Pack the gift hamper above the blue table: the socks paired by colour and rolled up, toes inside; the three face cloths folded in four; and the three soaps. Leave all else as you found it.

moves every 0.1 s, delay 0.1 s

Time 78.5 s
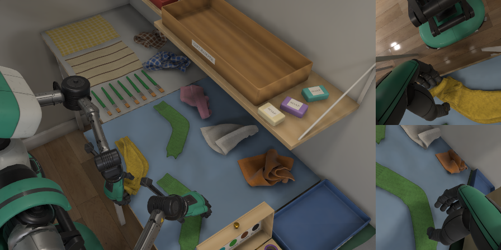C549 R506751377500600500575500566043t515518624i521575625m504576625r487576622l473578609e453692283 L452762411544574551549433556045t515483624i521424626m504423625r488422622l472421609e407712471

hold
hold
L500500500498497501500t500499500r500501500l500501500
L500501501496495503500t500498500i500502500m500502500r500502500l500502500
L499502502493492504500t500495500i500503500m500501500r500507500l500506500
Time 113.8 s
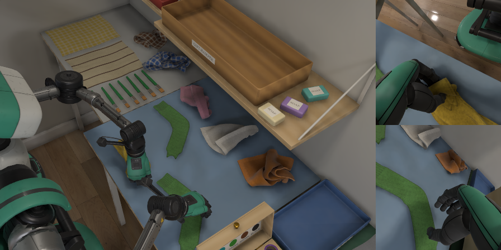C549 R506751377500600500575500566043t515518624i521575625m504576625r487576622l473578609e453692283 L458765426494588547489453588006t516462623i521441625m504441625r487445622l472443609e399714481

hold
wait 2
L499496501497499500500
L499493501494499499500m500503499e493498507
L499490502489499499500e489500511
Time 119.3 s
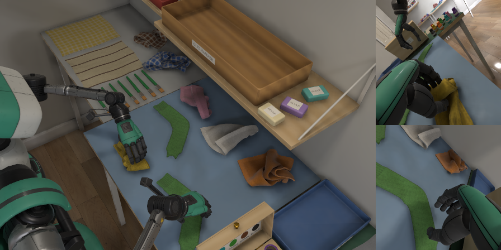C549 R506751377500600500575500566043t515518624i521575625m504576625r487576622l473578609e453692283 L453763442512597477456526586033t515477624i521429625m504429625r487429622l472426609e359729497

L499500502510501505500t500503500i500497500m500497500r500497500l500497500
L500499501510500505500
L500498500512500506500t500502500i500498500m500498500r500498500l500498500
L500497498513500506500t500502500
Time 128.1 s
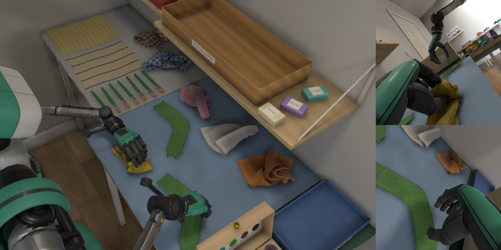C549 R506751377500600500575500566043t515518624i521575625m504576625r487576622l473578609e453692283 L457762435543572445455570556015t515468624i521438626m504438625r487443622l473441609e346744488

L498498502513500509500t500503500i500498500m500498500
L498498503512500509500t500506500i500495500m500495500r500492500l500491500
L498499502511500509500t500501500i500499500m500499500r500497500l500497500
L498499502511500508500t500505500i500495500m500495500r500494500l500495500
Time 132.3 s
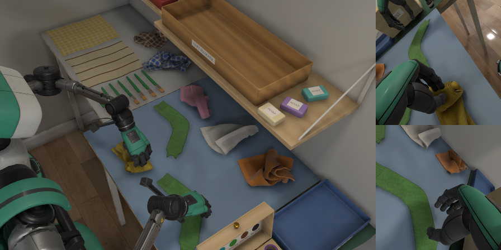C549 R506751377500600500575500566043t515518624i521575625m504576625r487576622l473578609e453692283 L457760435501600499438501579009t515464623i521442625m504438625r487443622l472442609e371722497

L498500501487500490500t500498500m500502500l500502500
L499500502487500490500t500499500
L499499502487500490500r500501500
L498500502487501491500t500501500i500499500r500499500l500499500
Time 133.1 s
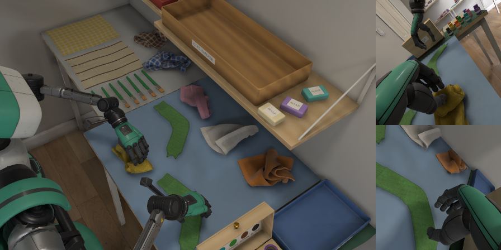C549 R506751377500600500575500566043t515518624i521575625m504576625r487576622l473578609e453692283 L457759435524592470443539573012t515466624i521439625m504439625r487440622l472437609e355731497

hold
hold
hold
L501500499502501502500t500502500i500498500m500497500r500497500l500498500
L502500498504502504500i500497500l500497500
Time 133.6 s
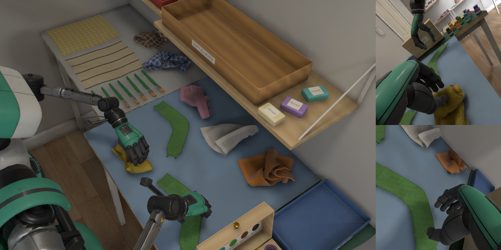C549 R506751377500600500575500566043t515518624i521575625m504576625r487576622l473578609e453692283 L457760435524592470443538573014t515468625i521439625m504439625r487439622l472436609e355731497

L503499497504503504500t500504500i500496500m500496500r500496500l500496500
L502499497504504503500
L501499497503504502500t500504500i500496500m500496500r500496500l500496500
L501499497503504502500i500498500m500498500l500498500
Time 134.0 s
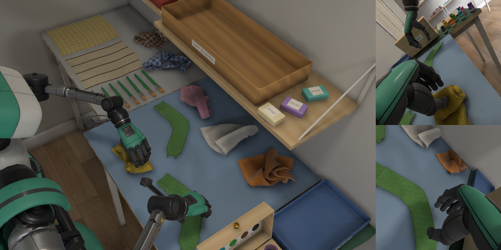C549 R506751377500600500575500566043t515518624i521575625m504576625r487576622l473578609e453692283 L458759434517595475446531578023t515472625i521434625m504434625r487434622l472431609e361729497

L502500496507504504500t500505500i500496500m500496500r500495500l500496500
L503501495511503506500t500503500i500498500m500498500r500498500l500498500
L503501495512503507500t500505500i500495500m500495500r500496500l500495500e523486499
L502501495511504506500t500502500i500498500m500497500r500498500l500498500
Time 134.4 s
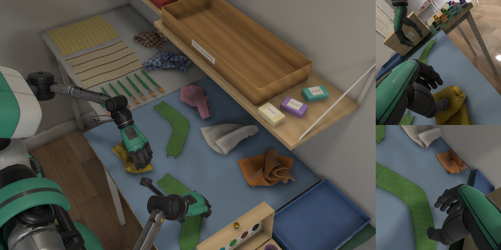C549 R506751377500600500575500566043t515518624i521575625m504576625r487576622l473578609e453692283 L458760433510598484448518583030t515476624i521431625m504431625r487430622l472428609e367727496

L501501496509504505500t500505500i500495500m500495500r500495499l500495500
L501502496508504505500t500502500i500498500m500498500r500497499l500498500
L501502496508504505500t500505500i500495500m500496500r500495500l500495500
L501502496509503505500t500502500i500498500m500498500r500498500l500498500
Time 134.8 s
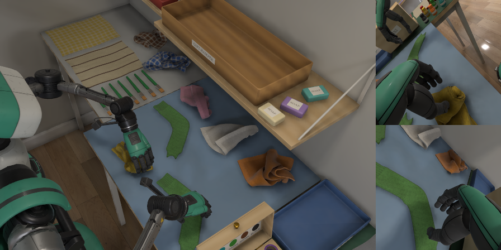C549 R506751377500600500575500566043t515518624i521575625m504576625r487576622l473578609e453692283 L459761431500600499452501588040t515480624i521425625m504426625r487425621l472423610e377722494

L501503496511502505500t500505500i500496500m500496500r500496500l500496500
L502503496513501506500t500502500i500498500m500498500r500498500l500498500
L502504496514500506500t500504500i500496500m500496500r500496500l500496500
L502504496514500507500i500498500m500498500r500498500l501498500
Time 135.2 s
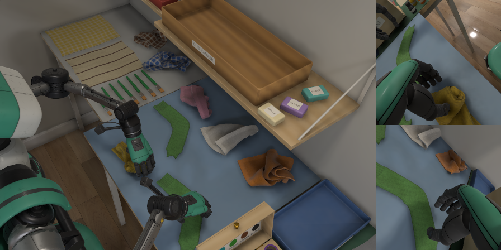C549 R506751377500600500575500566043t515518624i521575625m504576625r487576622l473578609e453692283 L459762430492599514455484588047t515484624i521422625m504422625r487421621l472420610e383719492

L501505498514500507500t500503500i500498500m500497500r500498500l501498500
L501505499513500506500
L500503499508500504500
L500500499
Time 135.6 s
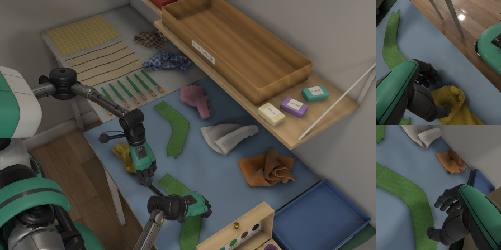C549 R506751377500600500575500566043t515518624i521575625m504576625r487576622l473578609e453692283 L459764430483593532457464583052t515487624i521420625m504419625r487419621l473417610e392715487

hold
hold
hold
L499500501501500500500t500497500i500501500r500504500l500504500
L499500502503501500500t500493499i500503500m500502500r500506500l500506500
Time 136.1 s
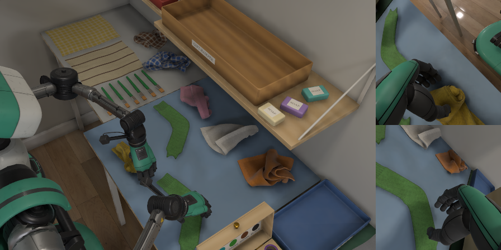C549 R506751377500600500575500566043t515518624i521575625m504576625r487576622l473578609e453692283 L459764430482593533457462582052t515487624i521420625m504419625r487420621l473418610e393715486

L498500502503501500500t500496500i500504500m500505500r500503500l500502500
L498500502503500501500t500497500i500502500m500502500r500503500l500503500
L499500502504500502500i500501500m500502500l500500499
L499500502504500502500t500496500i500504500m500505500r500504500l500503500
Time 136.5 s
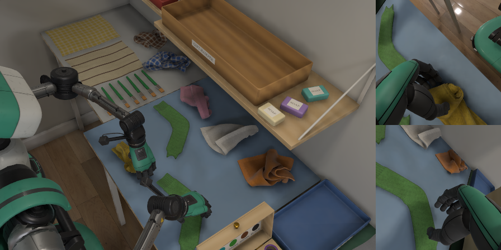C549 R506751377500600500575500566043t515518624i521575625m504576625r487576622l473578609e453692283 L458764431481591537458459581044t515482624i521423625m504422625r487424622l473422610e394714486

L499500502504500502500l500503500
L499500503505500503500t500496500i500504500m500505500r500504500l500505500
L499500502506500503500t500497500i500504500m500504500
L499500501506500503500t500499500i500500501m500501500r500504500l500504500e507492495
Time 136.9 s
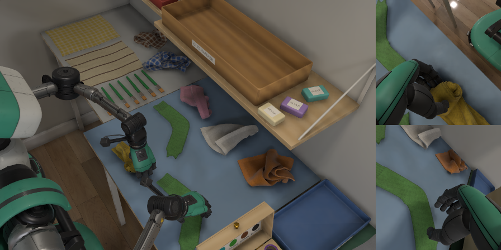C549 R506751377500600500575500566043t515518624i521575625m504576625r487576622l473578609e453692283 L458764432478587544460450577034t515477624i521428625m504429625r487429621l473427609e397712483

L499501502507500503500t500494499i500502500m500502500r500504500l500504500
L499500502508500503500t500493499i500503500r500504500l500504500
L499501502509500504500i500504499m500502499
L499501502509500505500t500496499m500502499r500502500l500502500
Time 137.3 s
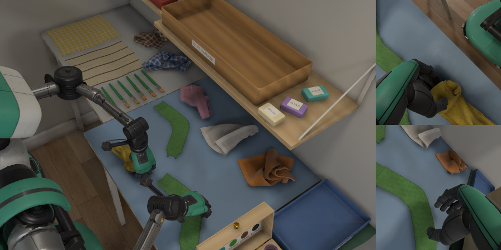C549 R506751377500600500575500566043t515518624i521575625m504576625r487576622l473578609e453692283 L457764433473580553463440571025t515471623i521431625m504431625r487434621l473432609e401709480

L499501501506500503500t500497500i500503500m500502500r500502500l500502500
hold
Lt500498500i500502500m500501501r500502500l500502500
Lt500497499i500503499m500502500r500503500l500503500
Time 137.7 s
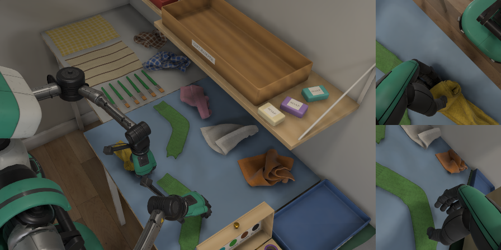C549 R506751377500600500575500566043t515518624i521575625m504576625r487576622l473578609e453692283 L457764434471577558465436568020t515469624i521434625m504434625r487436621l473434609e402709478

Lt500497499
Li500502500l500502500
Lt500498500
hold
Lt500498500i500501500m500501500r500501500l500501500
Lt500497500i500502500r500502500
Lm500502500l500501500
Ll500501500
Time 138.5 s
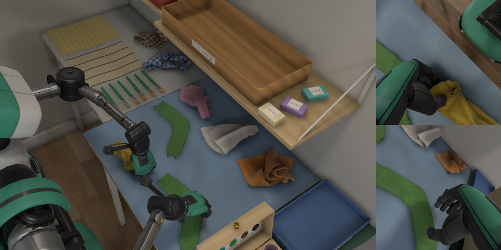C549 R506751377500600500575500566043t515518624i521575625m504576625r487576622l473578609e453692283 L457764434471577558465436568014t515466624i521437625m504437624r487440621l473438609e402709479

Lt500497499i500503499m500502500r500502500l500502500
Lt500496499m500502500
hold
Ll500501500
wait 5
L500498501497499499500m500502500
L499497501494499497500
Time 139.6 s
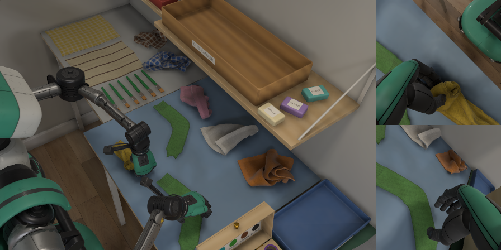C549 R506751377500600500575500566043t515518624i521575625m504576625r487576622l473578609e453692283 L457764434471578556464437569012t515465623i521438624m504438625r487442622l473440609e402709479

L499496502490498495500i500502500r500501500
L498495503487498493500t501496499l500501500
L498494504486497493500i500503500
L498494503486497493500
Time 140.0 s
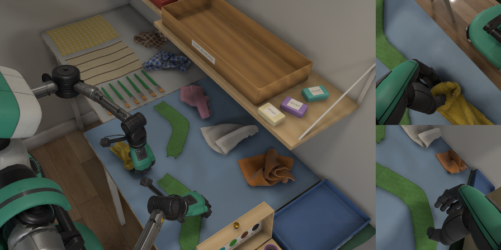C549 R506751377500600500575500566043t515518624i521575625m504576625r487576622l473578609e453692283 L457763434478588542457453577011t515465623i521438625m504439625r487442622l472441609e394712486

L499495503486497493500r500501500
L498496503486497493500m500502499
L498497504486497492500t501496499l500501500
L498497504486498492500
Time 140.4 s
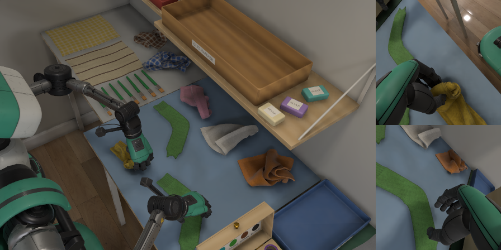C549 R506751377500600500575500566043t515518624i521575625m504576625r487576622l473578609e453692283 L457761435485596524450471582011t515465623i521439625m504439625r487443622l472441609e387715491

L497497504486498492500
L497498503486497492500e473508511
L497499503487497491500
L497498504487498491500
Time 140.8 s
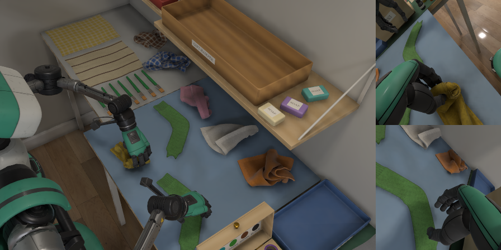C549 R506751377500600500575500566043t515518624i521575625m504576625r487576622l473578609e453692283 L456760436499600502445497583011t515464623i521439625m504439625r487443622l472442609e373720497

L497499504486498492500
L498499504486497492500
L498500503487497491500
L497500503487497491500
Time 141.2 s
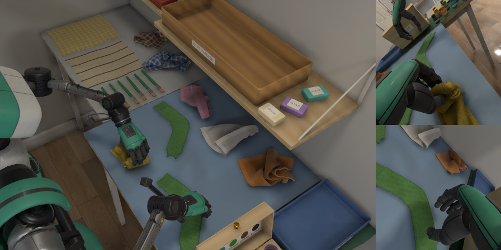C549 R506751377500600500575500566043t515518624i521575625m504576625r487576622l473578609e453692283 L456760437512598483443521579011t515464623i521439625m504439625r487443622l472442609e362725498

L497501504487498491500
L497501504487498490500
L497502504487497490500
L497502503487497490500
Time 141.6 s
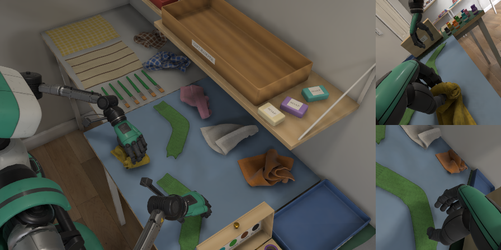C549 R506751377500600500575500566043t515518624i521575625m504576625r487576622l473578609e453692283 L455760438525591468444540573010t515464623i521439625m504439625r487443622l472442609e354729498

L498503504488498491500
L498504503488498491500
L498504503487497490500
L497504503488497490500
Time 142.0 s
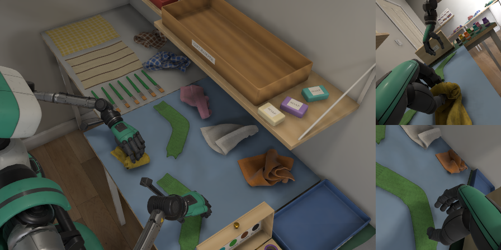C549 R506751377500600500575500566043t515518624i521575625m504576625r487576622l473578609e453692283 L454761439540578452450563560010t515464623i521439625m504439625r487443622l472442609e343738493

L498504503490498492500e489515488
L499503502493499494500
L500502501496499497500
hold
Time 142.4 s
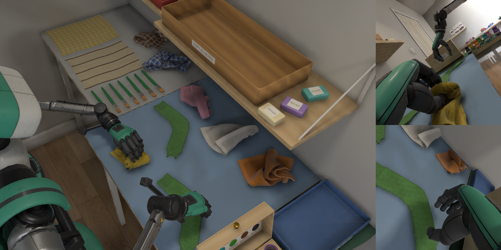C549 R506751377500600500575500566043t515518624i521575625m504576625r487576622l473578609e453692283 L454762440548568445455573551010t515464623i521439625m504439625r487443622l472442609e340743489

hold
L499498500505501504500
L499496500510501508500t500499500i500502499m500501500r500499500l500498500
L499495501512500510500t500504501i500499500m500498500r500494500l500494500
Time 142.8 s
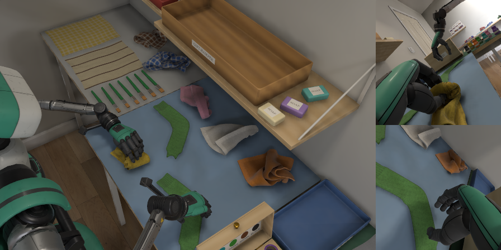C549 R506751377500600500575500566043t515518624i521575625m504576625r487576622l473578609e453692283 L454762440544574450451567556011t515464623i521439625m504439625r487443622l472442609e341739492

L498497501512500510500t500506501i500497500m500497500r500492500l500492500
L498498502511500509500t500509500i500494500m500494500r500491500l500491500
L498498502510500508500t500505500i500497500m500498500r500497500l500496500
L498499502508500507500t500506500i500495500m500495500r500494500l500494500
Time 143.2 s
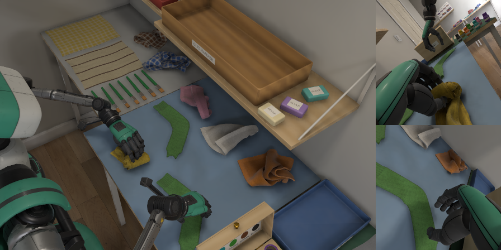C549 R506751377500600500575500566043t515518624i521575625m504576625r487576622l473578609e453692283 L453761441533587463443550565024t515473624i521434625m504434625r487434622l472432609e345731497

L498499502507500507500t500503500i500498500m500497500r500497500l500497500
L498499502507500506500t500505500i500495500m500494500r500494500l500494500
L498499502507500506500t500502500i500498500m500497500r500498500l500497500
L499498502507500506500t500504500i500496500m501496500r500496500l500496500e509489505
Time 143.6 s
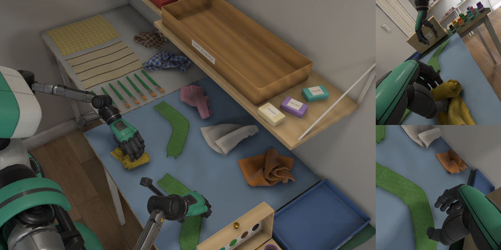C549 R506751377500600500575500566043t515518624i521575625m504576625r487576622l473578609e453692283 L452761442524593472439537570033t515477624i521429625m503429625r487428622l472426609e347727499

L499498501508500507500
L500497499510500508500
L501496498512500510500
L502495498513500511500
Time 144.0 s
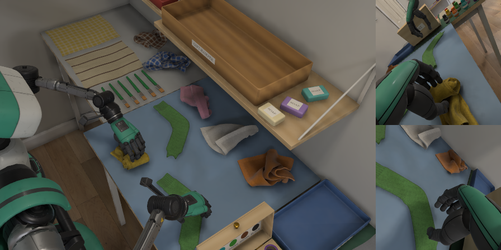C549 R506751377500600500575500566043t515518624i521575625m504576625r487576622l473578609e453692283 L451761443513598485435519574038t515480624i521427625m504426625r487426622l472424609e354723501

L502495498513500510500
L502496498513500510500
L502496498512500511500r501501500l500501500
L503496497513500511500t501495500i499502500m500501500r501506500l500505500
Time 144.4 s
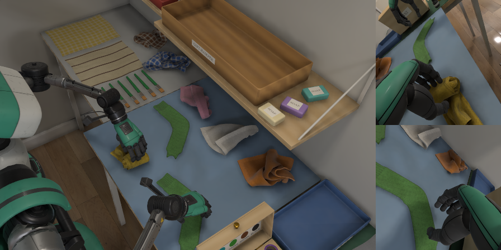C549 R506751377500600500575500566043t515518624i521575625m504576625r487576622l473578609e453692283 L452759442497600503434495575038t515480624i521427625m504426625r487426622l472424609e366718500

L503496497513500511500t500499500i500501500r500501500l500501500
L503496497513500510500t500497500i500502500r500504500l500504500e530485492
L502497497512500510500t500502500i500500501r500498500l500498500
L501498498507500506500i499500500
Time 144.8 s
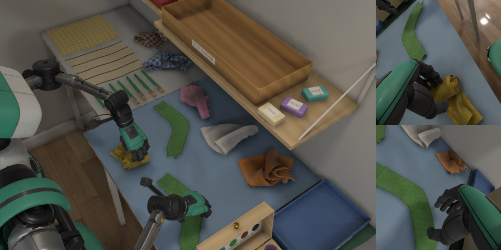C549 R506751377500600500575500566043t515518624i521575625m504576625r487576622l473578609e453692283 L452758442483597519436474572034t515477624i521428625m504427625r488430622l472428609e375715497

Li500499500
hold
hold
hold
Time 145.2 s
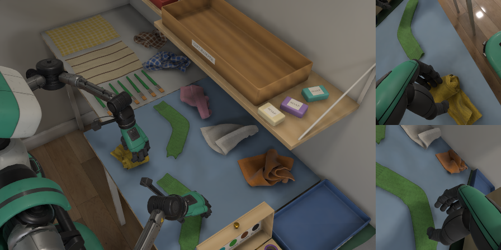C549 R506751377500600500575500566043t515518624i521575625m504576625r487576622l473578609e453692283 L452757442480595523437469571037t515479624i521427626m504427625r488428622l472425609e380713496

hold
Li500501500
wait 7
L501500499502501501500i500501500r500502500l500503500
L503500498503501502500t500496500i500503500m500501500r500506500l500506500
L503500497504500503500t500499500m500502500r500502500l500502500
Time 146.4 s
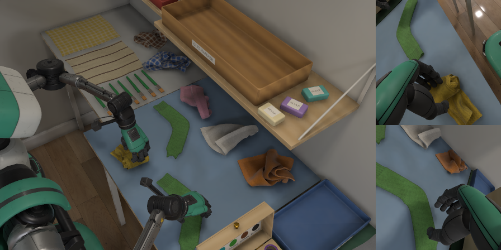C549 R506751377500600500575500566043t515518624i521575625m504576625r487576622l473578609e453692283 L452757442479595525438468571036t515479624i521429626m504427625r488429622l472427609e380712496

L503500496504500504500t500496500i500505500m500504500r500504500l500503500
L502500497t500497500m500504500
L502501498t500497500i500505499m500504500r500505500l500505500
L501501499498500498500t500497500i500504499m499504500
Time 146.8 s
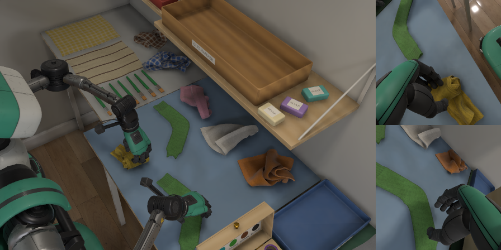C549 R506751377500600500575500566043t515518624i521575625m504576625r487576622l473578609e453692283 L454758440475593528439462570026t515474624i521434625m505432625r488434622l472432609e385711493

L500501499495500496500t500497500i500504500m499504500r500503500l500503500
L499501500492500493500t500496500m500504500
L499501501490500491500t500496500m500504500l500502500
L498501502488500490500t500496500r500501500
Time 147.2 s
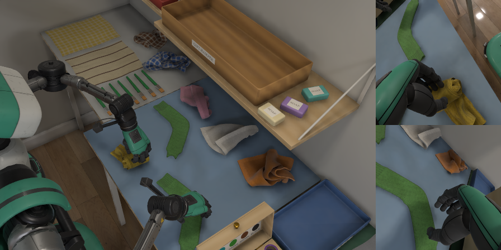C549 R506751377500600500575500566043t515518624i521575625m504576625r487576622l473578609e453692283 L454758440482596521437473573019t515471624i521438625m504437625r488437622l472435609e381713495

L498501502487500490500i500503500m500501500r500506500l500506500
L497501502487500489500t500494499i500505499m500501500r500507500l500506500
L498501502487500489500i500505499m500502500l501505500
L498501501487500490500t500495499i500504499r500503500l501503500
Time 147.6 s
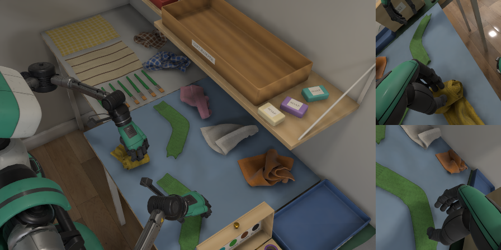C549 R506751377500600500575500566043t515518624i521575625m504576625r487576622l473578609e453692283 L454759440500600501435499576009t516465623i521442625m504439625r488444622l472441609e367720499

L498500501487500490500t500498500i500502500
L498500502488500490500t500501500i500499500r500499500l500499500
L498499502488500489500t500504501i500495501m500498500r500495500l499495500
L498499501487500489500t500506501i500494501m500497500r500492500l500493500e477507501
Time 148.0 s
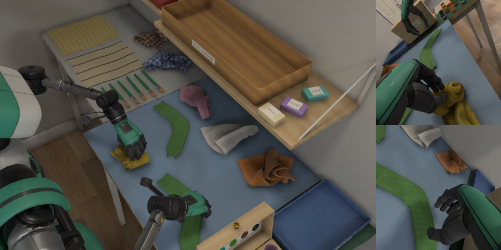C549 R506751377500600500575500566043t515518624i521575625m504576625r487576622l473578609e453692283 L454759440513598485436520574007t515464623i521443625m504440625r488444622l473442609e359723500

L499499501488500491500i500495501l500494500
L501500500t500505500i500495500m500496500r500494500l500494500
L502499498499500499500t500502500i500498500m500498500r500498500l500497500
L502499496503501502500t500505500i500495500m500495500r500495500l500495500
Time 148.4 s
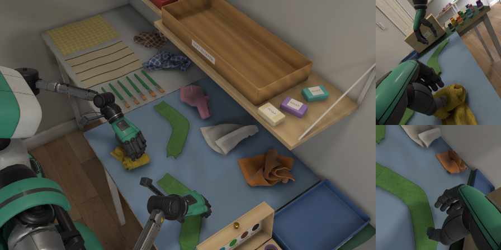C549 R506751377500600500575500566043t515518624i521575625m504576625r487576622l473578609e453692283 L454758440523594473439535571020t515470624i521436625m504436625r488435622l472433609e352726500

L502500496505501504500t500503500i500498500m500498500r500498500l500497500
L503501496508501507500t500505500i500495500m500495500r500495500l500495500
L504501496511501509500t500502500i500498500m500498500r500498500l500498500
L504501496512500510500t500505500i500495500m500495500r500495500l500495500
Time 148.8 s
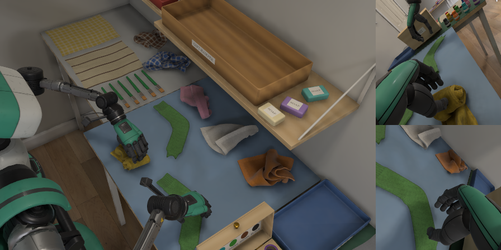C549 R506751377500600500575500566043t515518624i521575625m504576625r487576622l473578609e453692283 L455759439514598483437521575029t515475624i521431626m504431625r488431622l472429609e359724500

L503501496511500509500t500503500i500498500m500498500r500498500l500498500
L503501496510501507500t500506500i500495500m500495500r500495500l500495500
L503502496509501506500t500503500i500498500m500498500r500498500l500498500
L503502496508501506500t500506500i500494500m500494500r500494500l500494500
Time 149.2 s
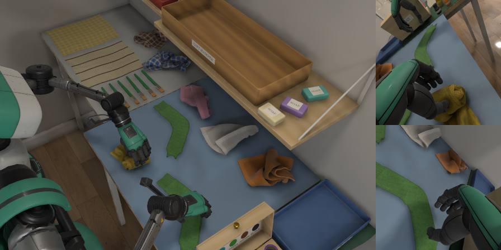C549 R506751377500600500575500566043t515518624i521575625m504576625r487576622l473578609e453692283 L456760437502600498436503577038t515480624i521427626m504427625r488426622l472424610e368721498

L502502496507501506500t500502500i500498500m500498500r500498500l500498500
L502503497509501507500t500505500i500495500m500495500r500495500l500495500
L502504497512500509500t500502500i500498500m500498500r500498500l500498500
L503505497513500510500t500506500i500495500m500495500r500495500l500495500
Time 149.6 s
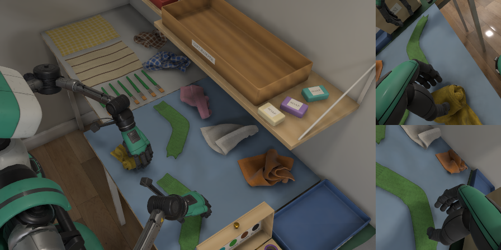C549 R506751377500600500575500566043t515518624i521575625m504576625r487576622l473578609e453692283 L457761436491599511438486577047t515484624i521422626m504422625r488421622l472419610e377718496

L503505496513500510500t500502500i500498500m500498500r500498500l500498500
L502505497513500509500t500504500i500496500m500497500r500496500l500497500e526487487
L501504498512500509500
L501502500507500506500
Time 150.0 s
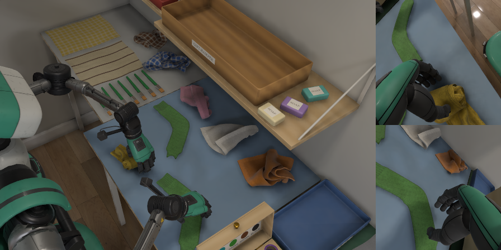C549 R506751377500600500575500566043t515518624i521575625m504576625r487576622l473578609e453692283 L457763436477593529441463572055t515488624i521418626m504418625r488417622l472415610e388713490

L500501500
hold
hold
L499500500501500500500t500498500i500502500m500502500r500503500l500501500
